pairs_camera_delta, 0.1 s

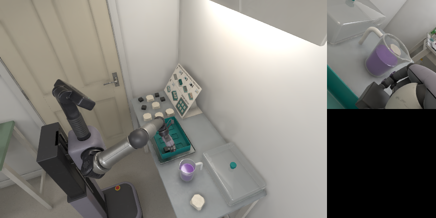R 58 250 1193, 19 67 71, 42 60 -68, 21, tips 13 16 104, 12 61 105, 5 38 52, -8 35 47. Base. Camera 1099, -3 -73 -68

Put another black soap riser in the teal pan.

position x=+40 y=-27 z=+52 rotation rx=+0.5 ry=+2.3 rz=+1.9 grip=-15 thumb thumb_x=+1 thumb_y=+15 thumb_z=-3 index index_x=+2 index_y=-15 index_z=-3 middle middle_x=+0 middle_y=+0 middle_z=+0 ring ring_x=+0 ring_y=+0 ring_z=+0 | base forward=+0 left=+0 turn_left=+0.0
